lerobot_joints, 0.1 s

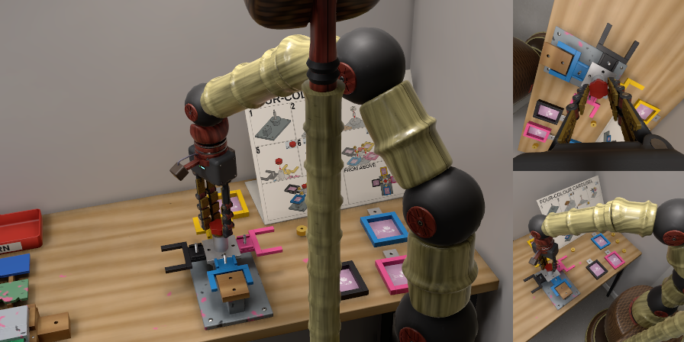R joints -38 2 27 94 -1 57 92, 450 325 134, 1 -1 -100, 80 59 1, 39. Torso joints 121. Camera -799 341 1059, 84 -7 -54, -11 -99 -5
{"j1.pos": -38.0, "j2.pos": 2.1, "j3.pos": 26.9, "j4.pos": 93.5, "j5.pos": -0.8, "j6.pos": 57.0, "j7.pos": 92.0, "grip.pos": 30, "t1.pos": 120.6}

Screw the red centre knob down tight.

{"j1.pos": -37.9, "j2.pos": 2.2, "j3.pos": 26.8, "j4.pos": 93.4, "j5.pos": -0.2, "j6.pos": 57.3, "j7.pos": 121.1, "grip.pos": 25, "t1.pos": 120.6}
